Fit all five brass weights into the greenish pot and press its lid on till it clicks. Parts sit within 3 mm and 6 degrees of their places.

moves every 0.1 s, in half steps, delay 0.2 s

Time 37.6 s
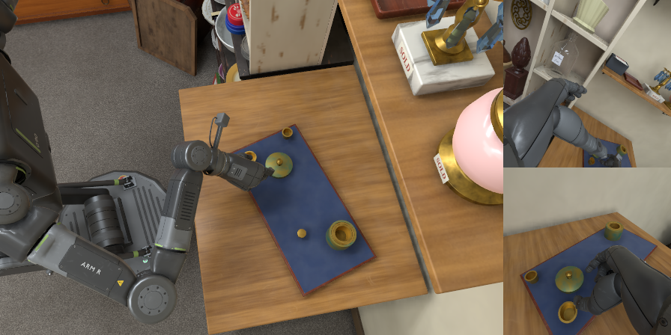C569 R504739346530583548585500447031t515515624i515578625m506544574r490540566l479539560e449716261 L435627416568536437430506429096t515512623i521394624m504394625r487393622l472396602e369670478

R476502520499494502500
R488500511
hold
hold
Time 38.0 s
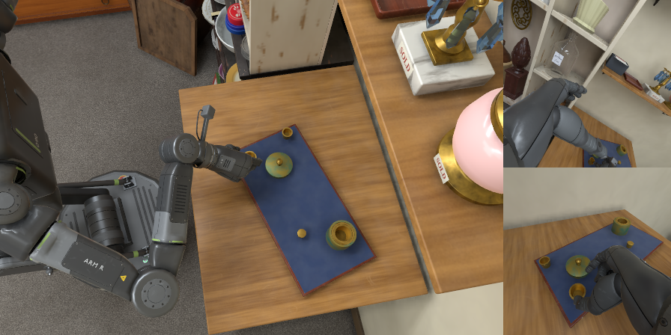C569 R498740350527583548587500451031t515515624i515578625m506544574r490540566l479539560e449717263 L435627416568536437430506429096t515512623i521394624m504394625r487393622l472396602e369670478

hold
hold
R499498497
hold
R499500497
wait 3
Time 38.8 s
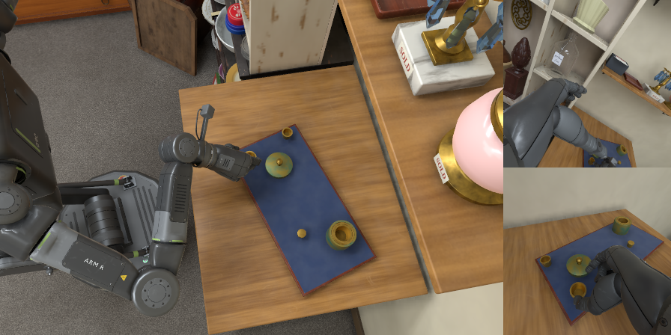C569 R498740351527583549587500451031t515515624i515578625m506544574r490540566l479539560e449717263 L435627416568536437430506429096t515512623i521394624m504394625r487393622l472396602e369670478

R502510504
R506524509
R507536512
R505540511
R503536507
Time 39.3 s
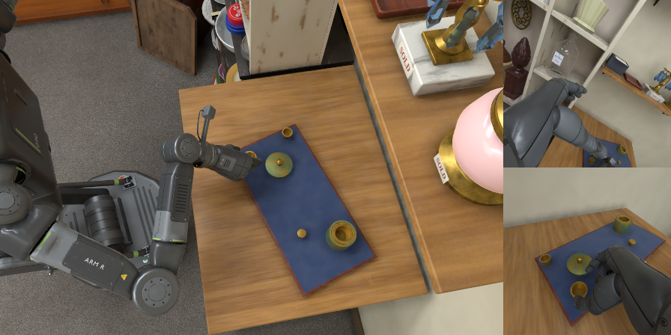C569 R499743351527583549587500451031t515515624i515578625m506544574r490540566l479539560e449718264 L435627416568536437430506429096t515512623i521394624m504394625r487393622l472396602e369670478

R501530503t500503500i500497500e498502499
R500520500t500508500i500492500e502494497
R498512499501500498500t500508500i500491500e502492497
R498506499t500505499i500495499r500501500e502494497
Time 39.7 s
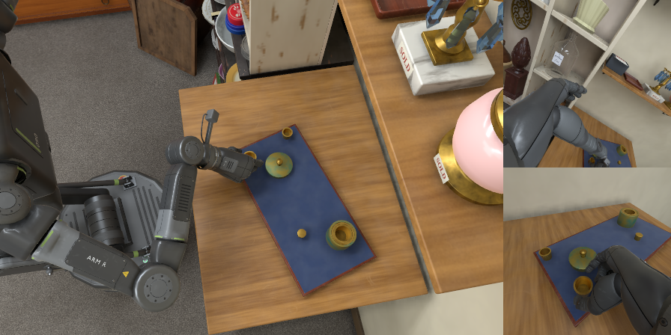C569 R500751353527583549587501451030t515516624i515578625m506544574r490540566l479539560e448721266 L435627416568536437430506428096t515512623i521394624m504394625r487393622l472396602e369670478

Rt500509498i501491498m500500497r500501498l500500498
Rt501514497i502487497r500500497
Rm500500497r500500497l501500497
Rt501514497i502487497m500500497r500500497
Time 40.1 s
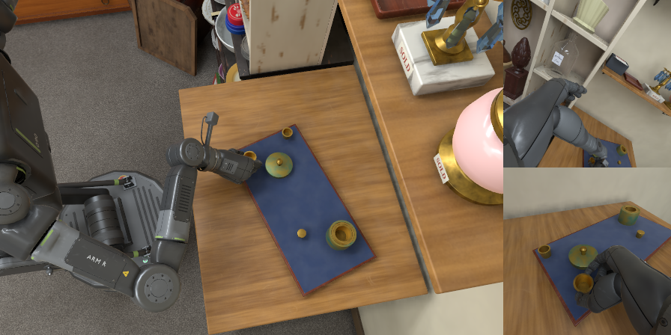C569 R500753353528583549587500451020t516522624i515571625m506544573r490540565l479539559e449719265 L435627416568536437430506429096t515512623i521394624m504394625r487393622l472396602e369670478

Ri501487497m500500497r500500497l501500498
R498496499m500500497r500500497l500500498
R499486497t501513497m500500497r500500497l500500498
R505474493
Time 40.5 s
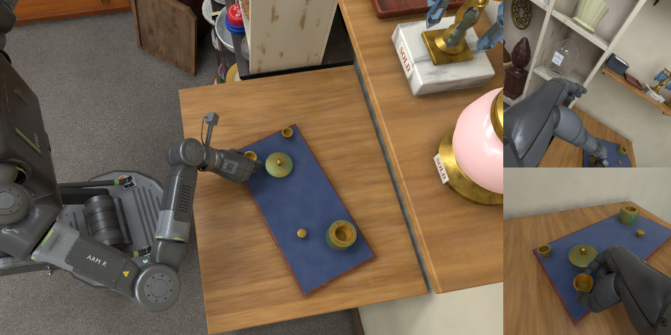C569 R500753353527583549587500451018t515524624i515571625m506544568r490540561l479540555e449719265 L435627416568536437430506429096t515512623i521394624m504394625r487393622l472396602e369670478

R517460482500502500500m500500497r500501497l500501498
R529454469500504500500
R547456450500510500500
R561460435500516500500m500501498r500501499l500501498
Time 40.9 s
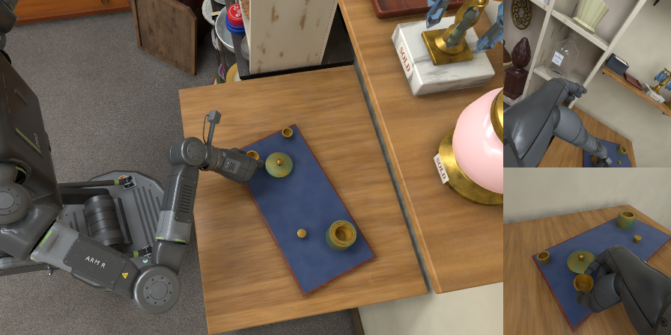C569 R503746350528583548586500450019t515524624i515571625m506544565r490541558l479540553e450716263 L435627416568536437430506429096t515512623i521394624m504394625r487393622l472396602e369670478

R570468427500518500500
R574474424500518500500
R573480422498518499500r499501499
R575482423499518497500
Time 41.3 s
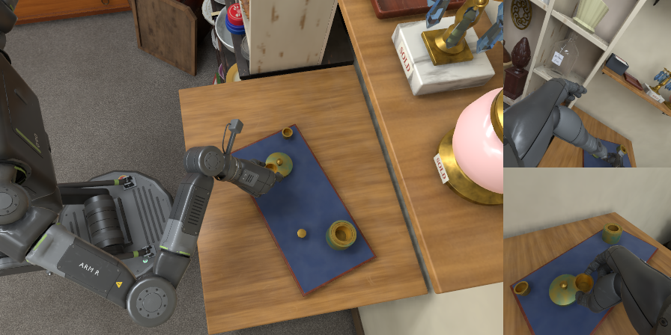C569 R515740338533583545581500441019t515524624i515571625m506545563r490541557l478541551e449711259 L435627416568536437430506429096t515512623i521394624m504394625r487393622l472396602e369670478

R575486423501518498500
R574490424500518500500
R573492422500520500500
R572494423498518499500
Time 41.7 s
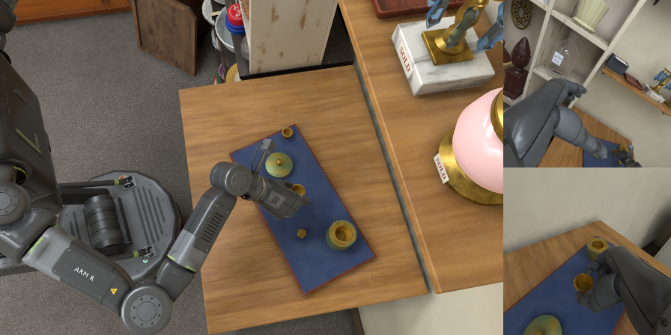C569 R531738321538583541573500431019t515524624i515571625m506545563r490542556l478541551e449708255 L435627416568536437430506429096t515512623i521394624m504394625r487393622l472396602e369670478

R567496430498516499500
R561496435500516500500
R551496447501514498500
R538498458499510497500
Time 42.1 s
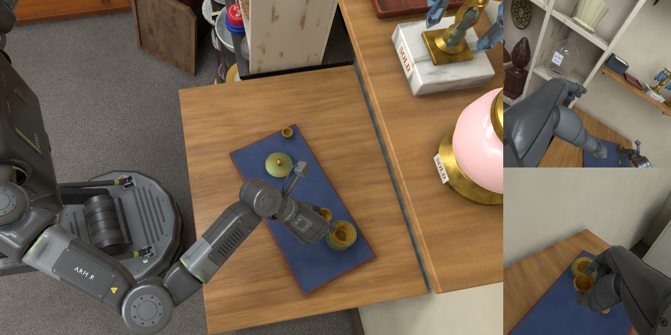C569 R548737304543583535562500422019t515524624i515571625m506545563r490542556l478541551e451705257 L435627416568536437430506428096t515512623i521394624m504394625r487393622l472396602e369670478

R526498472499508497500
R517496478500506500500
R508496491
hold
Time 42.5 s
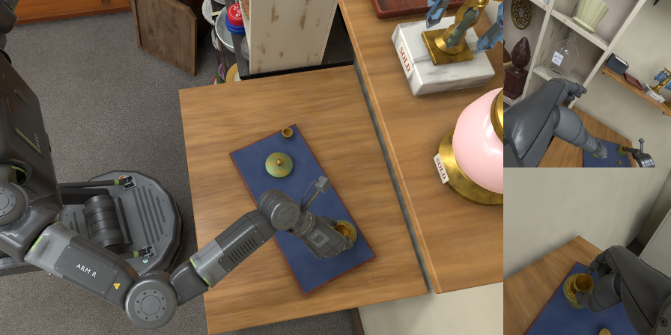C569 R555738297546583532558500418019t515524624i515571625m506545563r490542556l478541551e452704258 L435627416568536437430506429096t515512623i521394624m504394625r487393622l472396602e369670478

hold
hold
hold
hold
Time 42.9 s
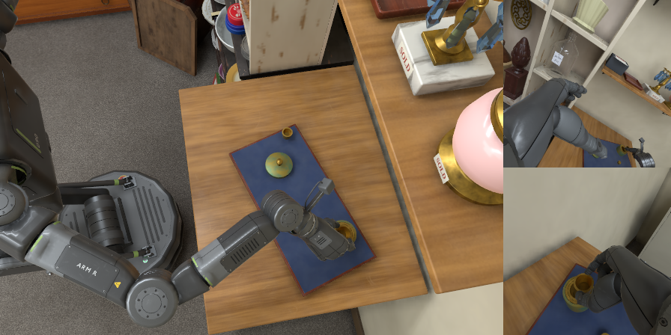C569 R556737297545583532558500418019t515524624i515571625m506545563r490542556l478541551e452704259 L435627416568536437430506429096t515512623i521394624m504394625r487393622l472396602e369670478

hold
R496496502
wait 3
R505500503
R512504508
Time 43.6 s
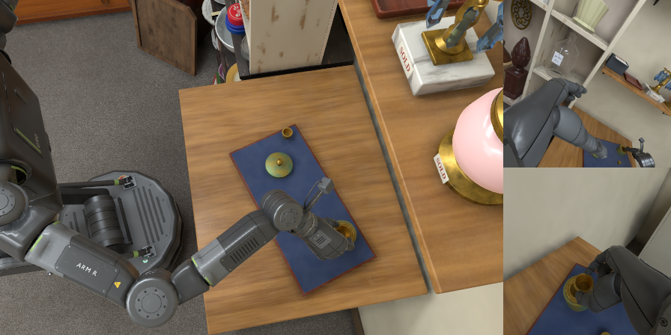C569 R556737297545583532558500418019t515524624i515571625m506545563r490542556l478541551e452704259 L435627416568536437430506429096t515512623i521394624m504394625r487393622l472396602e369670478

R512510511
R505514506
R501518503
R498520499
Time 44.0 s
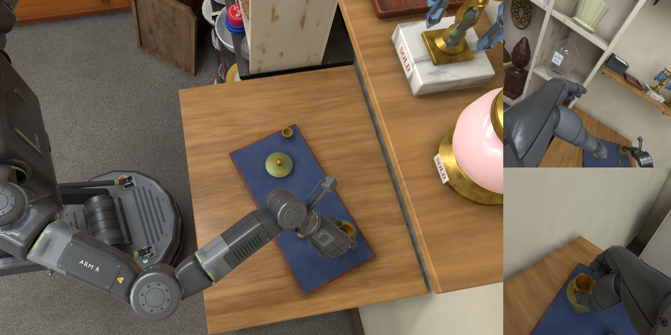C569 R558739298545583532558500418019t515524624i515571625m506545563r490542556l478541551e454705262 L435627416568536437430506428096t515512623i521394624m504394625r487393622l472396602e369670478

R497520498
R497516498t500510498i501490498r500501500
R497508501t500503500i500497500
Rt500499500i500501500r500499500
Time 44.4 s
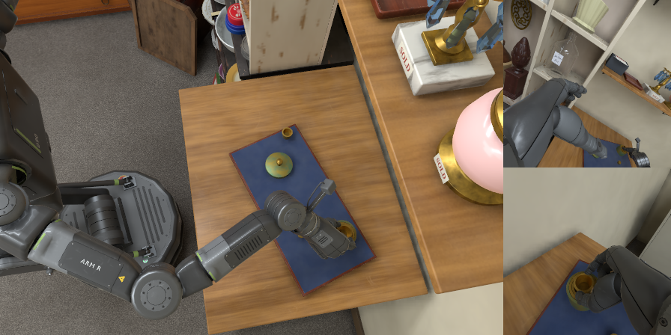C569 R558745298545583532558500418019t515524624i515571625m506545563r490542556l478541551e453707263 L435627416568536437430506429096t515512623i521394624m504394625r487393622l472396602e369670478

Rt500499500i500501500r500499500
Rt500498500i500501500
hold
hold
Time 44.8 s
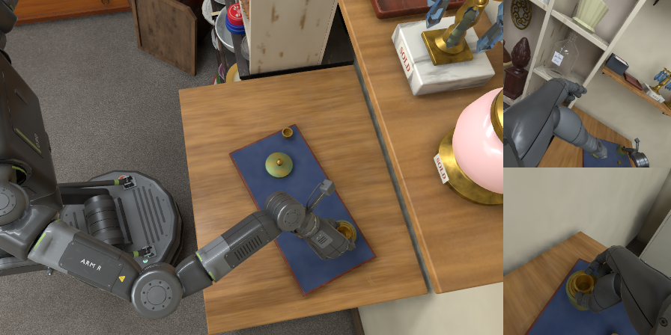C569 R558745299546583532558500418022t515522624i515573625m506545563r490542556l478541551e453707263 L435627416568536437430506429096t515512623i521394624m504394625r487393622l472396602e369670478

Rt500499500m500500501r500500501l500500501
R498498499
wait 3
R492484512i501500500
R486472527
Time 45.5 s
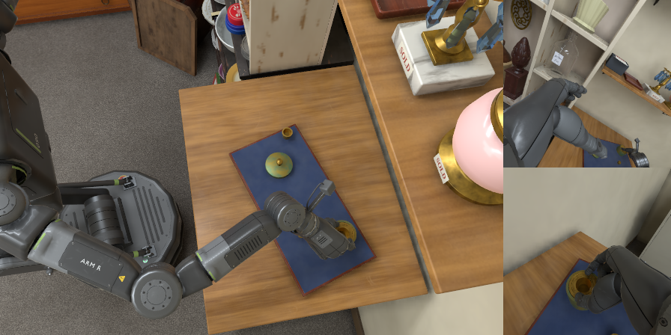C569 R558745299546583532558500418023t515521624i515573625m506545564r490542557l478541552e453707263 L435627416568536437430506429096t515512623i521394624m504394625r487393622l472396602e369670478

R477468552501494498500t500499500m500499503r500500502l501499502
R466476571501488498500i500501500m500499507r500500504l501498503
R456484589501482498500m500499507r500499503l500499502
R454490599500480500500m500500506r500497504l501498503
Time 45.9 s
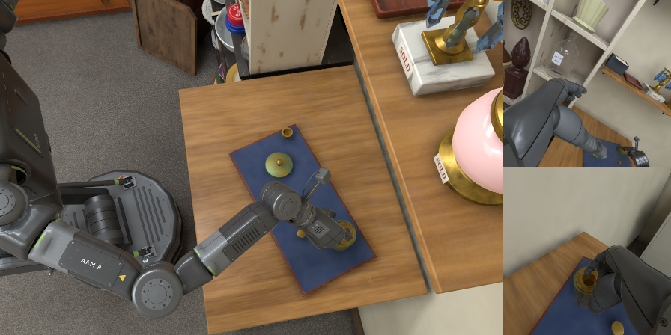C569 R555741306545583534560500420023t515520624i516573625m506544565r490542558l478541553e454706263 L435627416568536437430506429096t515512623i521394624m504394625r487393622l472396602e369670478

R453494604500478500500m500500504r500498504l501498503
R452494603501478498500
R453498601501480498500i499501500l500500502
R453502601503480499500m500500501r500501502e505518535
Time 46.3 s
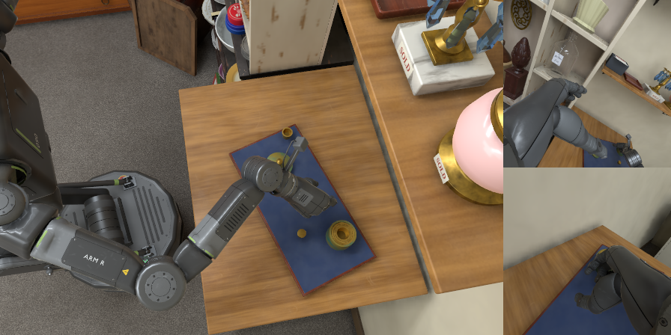C569 R545739327540582540570500429024t515520624i515574625m506544573r490539563l479538557e455707266 L435627416568536437430506429096t515512623i521394624m504394625r487393622l472396602e369670478

R452502603503478499500e506520541
R452504598501478498500l500501501
R456504593501480498500
R460506587501482498500l500501501
